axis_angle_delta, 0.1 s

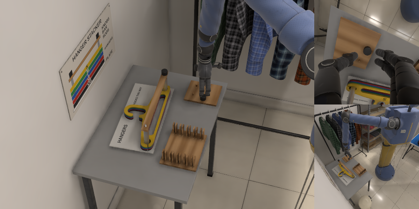R -75 -902 865, -1 0 -100, 65 76 0, 48, tips 0 -36 176, 15 34 178, -15 35 178. Base. Camera 1211 302 2504, -45 -55 -71, -75 66 -3

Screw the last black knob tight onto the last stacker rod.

position: 0.3 0.0 -2.4; gripper: 4.8; thumb: 0.0 0.1 0.0; index: 0.0 0.0 0.0; middle: 0.0 0.1 0.0
base: 0.0 0.0 0.0
